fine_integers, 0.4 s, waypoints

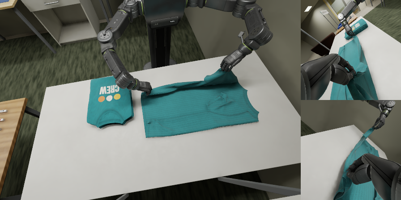R 590 -210 80, -5 0 -100, 0 100 0, 0, tips 15 42 101, 18 51 107, 5 47 105, -10 41 103, -23 42 91. L 590 242 184, -4 -1 -100, -31 95 1, 0, tips 10 -43 100, 18 -46 105, 1 -47 105, -11 -41 103, -23 -42 92. Base. Camera 1032 -193 815, -45 0 -89, 15 98 -8
58960,-21015,8038,-38,-30872,-10,0,1494,4171,10094,1767,5133,10662,502,4692,10543,-1047,4058,10254,-2285,4189,9138,59026,24235,18382,4922,-30588,2,0,1010,-4264,10003,1811,-4573,10535,54,-4704,10491,-1053,-4051,10269,-2299,-4182,9213,0,0,0

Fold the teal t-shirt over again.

60133,-21119,8191,-39,-30877,70,0,1858,6931,8172,1641,2475,9405,434,3512,9935,-1046,4094,10252,-2276,4186,9138,61869,24204,18576,4595,-30732,-19,0,1802,-6842,8202,1599,-2453,9376,397,-3558,9924,-1047,-4103,10253,-2287,-4227,9213,-15,-2,1
